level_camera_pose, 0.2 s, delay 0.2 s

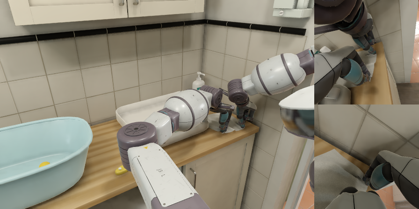R 429 606 978, -3 100 3, 87 1 49, 0, tips 14 53 151, 27 60 154, 9 56 79. L 321 604 938, 7 100 -1, -61 3 -79, 0, tips 17 -49 153, 26 -61 154, 9 -56 78. Camera 625, -1 44 90, 100 3 0
R607651495497600503587501549000t500500500i500500500m500500500 L580651484507600499439503421000t500500500i500500500m500500500

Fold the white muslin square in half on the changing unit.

R607646494497600502587501549000t510520492i503479490 L580646484507600499439504421000t507475490i505524489
